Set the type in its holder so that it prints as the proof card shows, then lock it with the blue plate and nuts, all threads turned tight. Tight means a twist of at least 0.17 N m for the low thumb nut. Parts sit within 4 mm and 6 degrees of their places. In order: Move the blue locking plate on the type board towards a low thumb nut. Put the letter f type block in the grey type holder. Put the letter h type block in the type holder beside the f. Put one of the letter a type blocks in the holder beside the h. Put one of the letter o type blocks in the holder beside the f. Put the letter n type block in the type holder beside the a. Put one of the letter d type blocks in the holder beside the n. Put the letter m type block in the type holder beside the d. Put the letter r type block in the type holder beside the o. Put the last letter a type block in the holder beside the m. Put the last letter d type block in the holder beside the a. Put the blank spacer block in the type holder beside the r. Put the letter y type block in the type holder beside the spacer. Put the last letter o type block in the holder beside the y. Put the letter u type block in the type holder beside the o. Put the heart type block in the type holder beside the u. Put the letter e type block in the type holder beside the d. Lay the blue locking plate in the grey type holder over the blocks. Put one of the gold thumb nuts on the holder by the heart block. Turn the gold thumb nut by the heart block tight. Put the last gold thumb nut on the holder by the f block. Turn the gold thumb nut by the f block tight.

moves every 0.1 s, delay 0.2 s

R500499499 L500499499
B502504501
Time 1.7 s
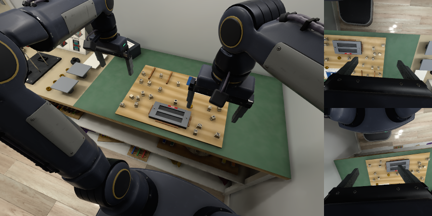C554 R533586310500600500408500538110e570526241 L458598367500600500408500538110e438531292 E522555

B506516502
B512531504
B517543507
R497500501 B521552508
R499500500 B522554508
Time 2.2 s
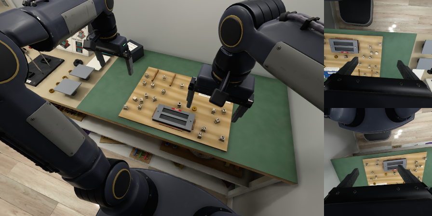C554 R533586310500600500408500538110e571526240 L457598367500600500408500538110e439531291 E522555

B520550507
B516540507
B511528505
B505513502
hold
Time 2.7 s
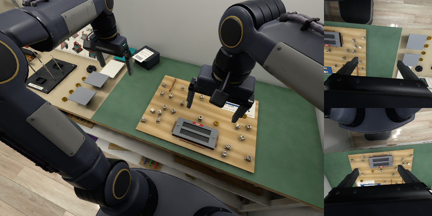C554 R533586310500600499408500538110e572526239 L458599367500600500408501538110e440531290 E522555

hold
hold
hold
hold
hold
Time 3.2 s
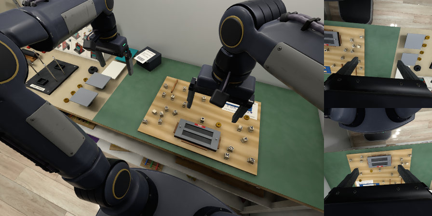C554 R533586310500600500408500538110e570526241 L458598367500600500408500538110e438531292 E522555

hold
E491501
E468504
E439507
E419510
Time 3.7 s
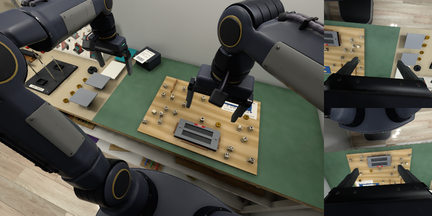C554 R532586310500600500407500537110e570526242 L456598366500600500407500537110e437531291 E521555

E420510
E442507
hold
hold
hold
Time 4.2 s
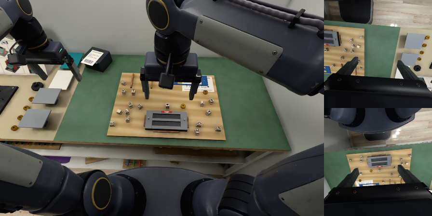C556 R504585318500600500400500503110e563525266 L413598344500600500400500503110e421530267 E502557

hold
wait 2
R503505506500497500476 L506506500500504500460
R506511514500492500500 L513515501500509500460
R511523529500485500500 L525530503500517500460
R515532540501479500500 L534541504500523500500
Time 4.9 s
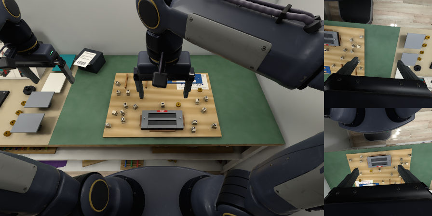C556 R502586318500600500400500499110e562525268 L411598342500600500400500502110e420530265 E500558

R518539549501474500500 L541550505500528500500
R519540551500473500500 L543552505501529500460
R519540552500473500500 L543552505501529500460
R519541552501473500500 L544552505501530500462
R519541551501472501500 L544552505500530500500
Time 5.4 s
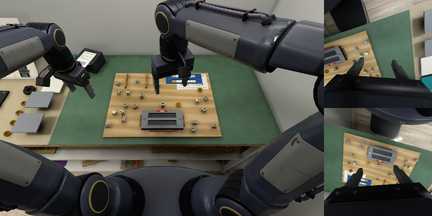C556 R509602339500600499407500463086e557527280 L427620345500600500409500541070e420531273 E500558

R518540551501473501500 L542549505500528499500
R518539551501473500500 L536541504500524499500
R518540552501473500500 L530532503501520499500
R518540551501473500500 L520522502501514500500
R519541552501472500500 L513517501501509500500
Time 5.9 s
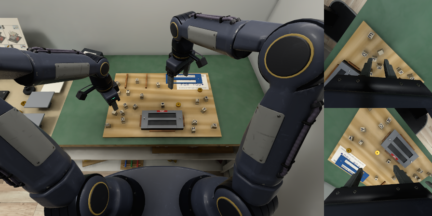C556 R518623366500600499436500423086e553537301 L448646347500600499441501580032e423537293 E500558

R518540552501472500500 L506509500500504500500
R518539551501473500500
R515531544501477500500
R512522536501482501500
R508517525501487500500
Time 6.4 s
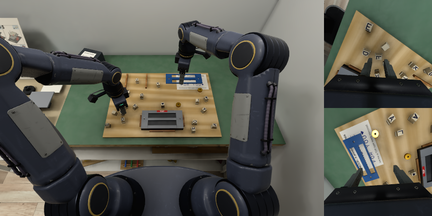C556 R527644392501600499479499402086e553559323 L454654348500600500453500588032e425541300 E500558

R505514514501492500500
R502509506
hold
hold
hold
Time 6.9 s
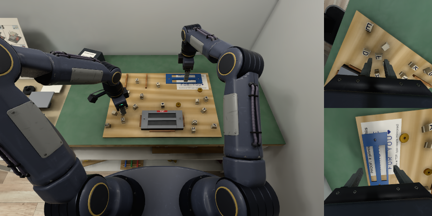C556 R531654404500600499500499400086e553573332 L454653348500600500453500588032e425541299 E500558

hold
hold
R500498498
L500499498
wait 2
R500499499
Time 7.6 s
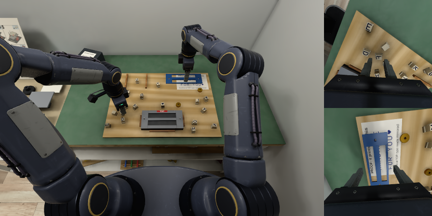C556 R531653404500600500500500400086e553572331 L454653348500600500453500588032e425541299 E500558

hold
R499505499
R498516499
R498521499500499500500
R499518500
R500511499
R501506499
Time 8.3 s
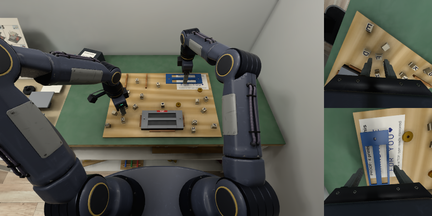C556 R531659404500600500500500400086e552575333 L454653348500600500453500588032e425541299 E500558

hold
R500501499
hold
hold
R500499499500500500460
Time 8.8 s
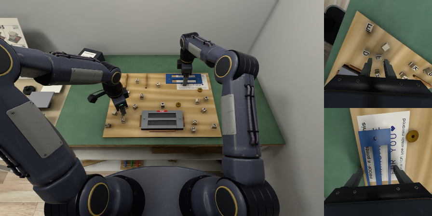C556 R531662404500600500501500400086e552577333 L454653348500600500453500588032e425541299 E500558

R500499499500500500460
R500499499500500500460
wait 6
R500499499500500500460
R500499499500500500490
R500493499500500500490
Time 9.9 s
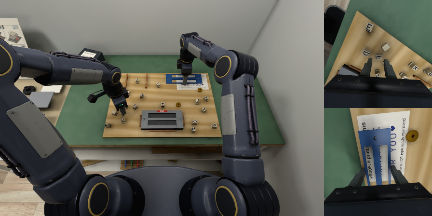C556 R531662404500600500501500400072e552577333 L454653348500600500453500588032e425541299 E500558

R500486499500500500490
R500476499
R500472498
R497477493
R493486486
R485494474
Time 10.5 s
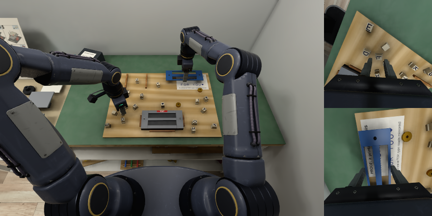C556 R530654404500600500501500400071e552573332 L454653348500600500453500588032e425541299 E500558

R478497463
R473499455
R473499455
R477499461
R482499468
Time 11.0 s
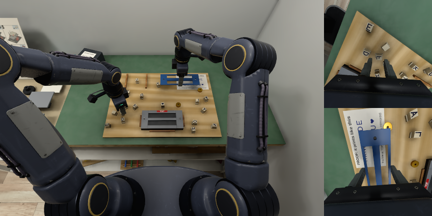C556 R522651390500600500501500400071e552560324 L454653348500600500453500588032e425541299 E500558

R488502478
R492505485
R497504493
hold
hold
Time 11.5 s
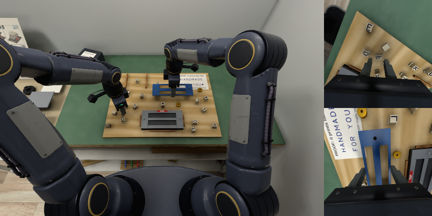C556 R513652376500600500501500400071e550553319 L454653348500600500453500588032e425541299 E500558

R500510500 L499507500501498500500
R500520500 L498515500501496500500
R501523500 L498516500500496500500
R501515500 L499510500
R500509499501500500500 L500504499
